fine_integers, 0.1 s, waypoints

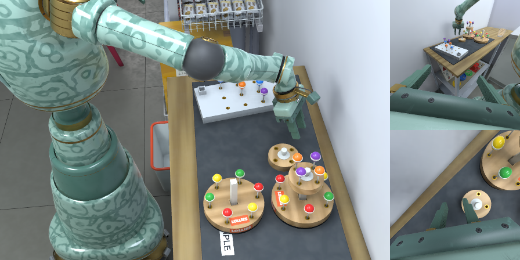R 489 -538 89, 17 -30 -94, -88 -48 0, 36. L 315 133 199, 27 -90 -35, -96 -20 -22, 110. Base. Camera -205 -1184 1095, 33 59 -73, 84 -54 -6
48907,-53811,8871,25181,-15026,4470,3553,31499,13293,19887,15958,-15066,13225,11000,0,0,0

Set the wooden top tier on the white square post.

47216,-54221,8927,25169,-15097,4425,3553,31533,13270,19862,15956,-15067,13230,11000,0,8,0
